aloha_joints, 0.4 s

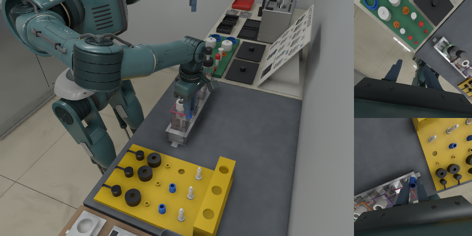R joints 95 28 -109 105 -90 73 -93, 417 -83 185, 0 -1 -100, -18 -98 1, 19. L joints 109 109 -91 135 -83 107 -126, 239 419 317, 1 1 -100, 47 -89 0, 56. Torso joints 468. Base. Camera 629 -689 740, -28 68 -68, 92 39 0
[1.903, 1.902, -1.580, 2.349, -1.440, 1.861, -2.192, 0.51, 1.662, 0.483, -1.903, 1.838, -1.568, 1.276, -1.616, 0.17, 0.468, 0.000, 0.000, 0.000]

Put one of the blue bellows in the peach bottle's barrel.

[1.902, 1.905, -1.583, 2.350, -1.443, 1.856, -2.194, 0.51, 1.672, 0.211, -1.816, 1.720, -1.501, 1.339, -1.470, 0.13, 0.468, 0.000, 0.000, 0.000]
